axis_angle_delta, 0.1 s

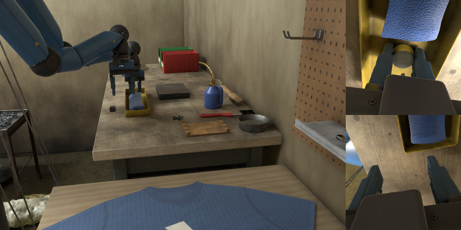R 452 117 112, 0 -1 -100, 100 0 0, 66. L 504 385 20, 0 0 -100, -100 0 0, 30. Base. Camera 481 -1161 450, 12 93 -33, 99 -14 -3

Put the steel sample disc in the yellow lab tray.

right position: 0.0 0.0 0.0
left position: 0.0 0.0 -0.1; rotation: 0.44 -0.89 0.14 0.1; gripper: 4.1
base: 0.0 0.0 0.0
